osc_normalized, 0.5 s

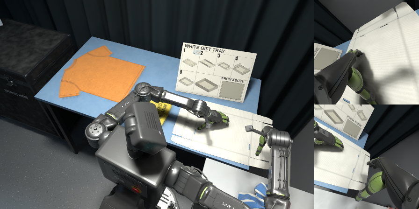R 362 -440 983, 0 0 -100, 100 0 0, 96, tips 15 -12 123, 21 106 124, 4 106 125, -13 107 122, -28 104 102. L 469 -214 797, 2 -1 -100, -64 77 -2, 96, tips 15 37 106, 21 -130 107, 4 -131 107, -13 -131 105, -31 -125 83. Base. Camera -324 -269 1892, 56 29 -78, 48 -88 1

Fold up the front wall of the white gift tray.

[0.000, 0.000, 0.000, 0.000, 0.000, 0.000, -1.00, 0.000, 0.000, 0.000, 0.000, 0.000, 0.000, 0.000, 0.000, 0.000, 0.000, 0.000, 0.000, 0.000, 0.000, 0.000, 0.016, -0.040, 0.000, 0.000, 0.000, 0.000, -1.00, 0.008, -0.011, 0.008, 0.000, 0.000, 0.000, 0.002, 0.004, 0.006, 0.000, 0.000, 0.000, 0.000, 0.000, 0.000, 0.000, 0.000, 0.000]
